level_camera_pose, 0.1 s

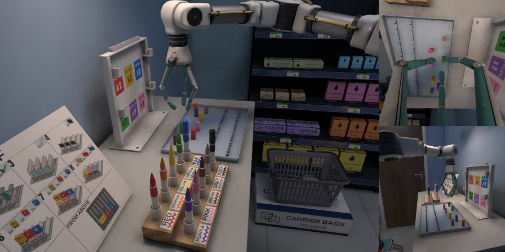R -38 367 856, 1 100 -1, -74 1 68, 39, tips 0 -27 200, 22 13 199, -22 13 200. Base. Camera 487, -1 46 89, 100 3 0
R491592464501600499426501568039t500500500i500500500m500500500 B500500500

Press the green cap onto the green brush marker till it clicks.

R489604468500600500425500567039
